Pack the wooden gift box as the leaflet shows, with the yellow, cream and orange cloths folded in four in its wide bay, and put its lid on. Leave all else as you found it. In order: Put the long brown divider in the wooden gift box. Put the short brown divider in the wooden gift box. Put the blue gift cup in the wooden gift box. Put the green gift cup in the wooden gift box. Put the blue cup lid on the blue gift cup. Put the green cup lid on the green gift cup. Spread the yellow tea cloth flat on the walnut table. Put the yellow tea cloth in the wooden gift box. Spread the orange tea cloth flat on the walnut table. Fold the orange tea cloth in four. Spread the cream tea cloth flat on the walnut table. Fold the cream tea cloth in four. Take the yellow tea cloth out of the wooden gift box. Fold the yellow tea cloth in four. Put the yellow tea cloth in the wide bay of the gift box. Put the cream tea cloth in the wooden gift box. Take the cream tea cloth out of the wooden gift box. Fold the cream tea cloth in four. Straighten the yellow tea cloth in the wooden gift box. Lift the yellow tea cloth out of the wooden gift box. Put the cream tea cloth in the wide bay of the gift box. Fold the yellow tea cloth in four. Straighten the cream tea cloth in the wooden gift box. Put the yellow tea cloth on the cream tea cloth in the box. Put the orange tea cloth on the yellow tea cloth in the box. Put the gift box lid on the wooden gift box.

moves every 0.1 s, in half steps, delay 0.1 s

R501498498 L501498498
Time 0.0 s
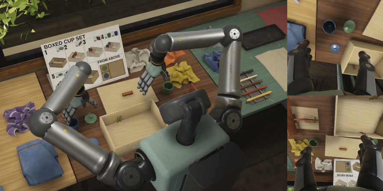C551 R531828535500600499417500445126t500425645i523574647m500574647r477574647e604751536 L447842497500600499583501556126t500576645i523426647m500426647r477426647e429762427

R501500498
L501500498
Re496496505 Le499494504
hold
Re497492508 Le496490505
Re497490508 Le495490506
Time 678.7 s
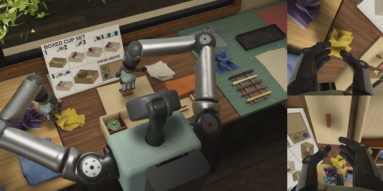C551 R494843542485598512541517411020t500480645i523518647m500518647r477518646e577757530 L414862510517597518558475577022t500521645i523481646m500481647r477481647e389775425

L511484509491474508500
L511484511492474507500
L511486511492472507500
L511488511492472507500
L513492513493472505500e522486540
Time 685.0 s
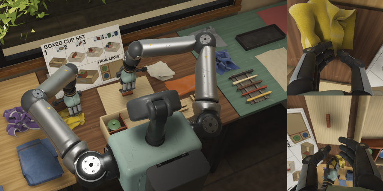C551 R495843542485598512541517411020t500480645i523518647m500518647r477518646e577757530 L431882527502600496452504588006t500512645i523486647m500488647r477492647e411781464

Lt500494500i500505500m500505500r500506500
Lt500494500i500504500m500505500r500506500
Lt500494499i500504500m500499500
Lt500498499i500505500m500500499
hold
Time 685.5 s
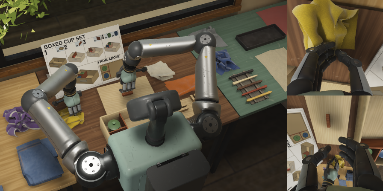C551 R495843542485598512541517411020t500480645i523518647m500518647r477518646e577757530 L431882527502600496452504588000t500507646i523492646m500490647r477499647e411781464

Li500505500m500501500
Lt500496499i500500499r500501500
Lt500493497i500501499m500502499r500503498
Lt500490496i500502499m500503499r500504498
hold
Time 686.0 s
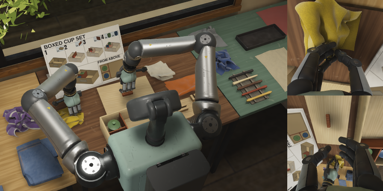C551 R495843542485598512541517411020t500480645i523518647m500518647r477518646e577757530 L431882527502600496452504588000t500506645i523494646m500489646r477502646e411781464

hold
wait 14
L500498497
L499488494
L498478493
L497470495m500506498
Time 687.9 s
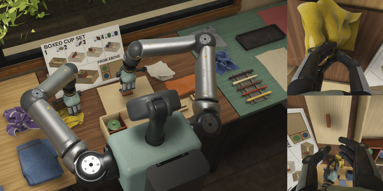C551 R494843543485598512541517411020t500480645i523518647m500518647r477518646e577757530 L430880526502600496452504588000t500504645i523496646m500487647r477503645e410779463

L497468495
L498468496
L498474496
L498484496
L500492497
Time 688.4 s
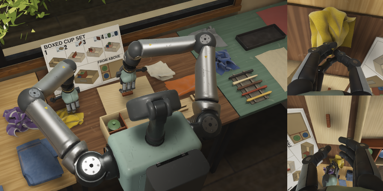C551 R495843543485598512541517411020t500480645i523518647m500518647r477518646e577757530 L430873526502600496452504588000t500504645i523496646m500487647r477503645e410776461

hold
hold
L500494497500504500500
L497490495500510500500
L493488492500516500500
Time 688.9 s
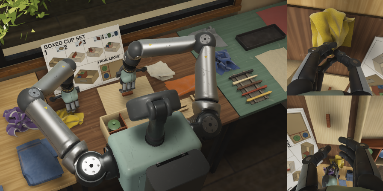C551 R494843543485598512541517411020t500480645i523518647m500518647r477518646e577757530 L429872525502600496455504589000t500504645i523496646m500487647r477503645e409775460

L492484491500520500500
L490480487502524501500e501480493
L488478486502528501500
L488476486500530500500
L487474487500530500500
